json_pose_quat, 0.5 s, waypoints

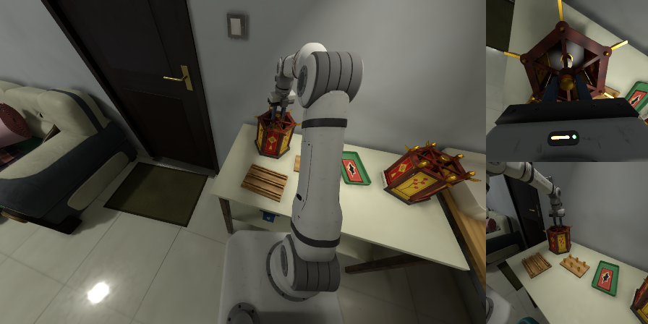R 682 15 215, 1 0 -100, 28 -96 0, 33. Base. Camera -1 154 706, 62 3 -79, 5 -100 0
{"arm": {"position": [0.682, 0.015, 0.215], "rotation": [0.001, 0.990, 0.142, 0.004], "gripper": 0.033}, "base": [0.000, 0.000, 0.000]}

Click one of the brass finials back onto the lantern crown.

{"arm": {"position": [0.682, 0.015, 0.225], "gripper": 0.044}}
